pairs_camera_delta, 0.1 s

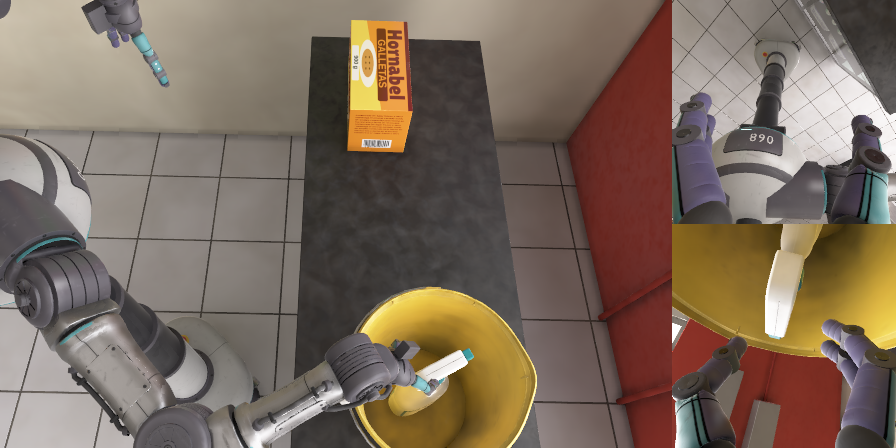R 121 208 757, 56 22 80, -58 -58 57, 47, tips 0 -29 96, 8 29 97, -8 29 97. L -254 -216 680, -2 45 89, 70 65 -31, 83, tips 0 50 96, 8 -49 97, -8 -49 97. Camera 1077, 2 -45 -89

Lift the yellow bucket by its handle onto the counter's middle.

R: position x=-10 y=-5 z=-3 rotation rx=-7.5 ry=-1.0 rz=-5.2 grip=+4 thumb thumb_x=+0 thumb_y=-1 thumb_z=+0 index index_x=+0 index_y=+1 index_z=+0 middle middle_x=+0 middle_y=+1 middle_z=+0 | L: position x=+0 y=+0 z=+0
